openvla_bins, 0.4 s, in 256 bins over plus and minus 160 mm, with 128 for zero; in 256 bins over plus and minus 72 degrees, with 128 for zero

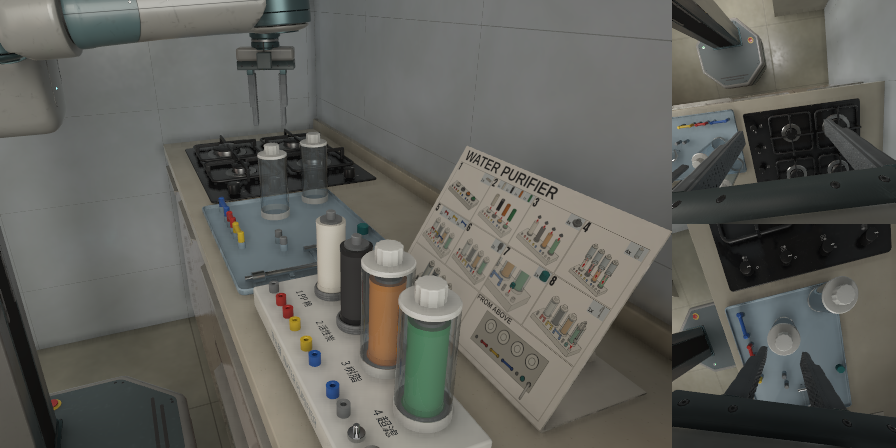R -158 -250 1256, 1 92 40, 100 -1 0, 54. L -472 -542 1435, 1 91 40, -38 -37 85, 128. Base. Camera 532, -1 -91 -40

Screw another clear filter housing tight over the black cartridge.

128 138 134 128 127 128 108 128 128 128 128 128 128 255 128 128 128
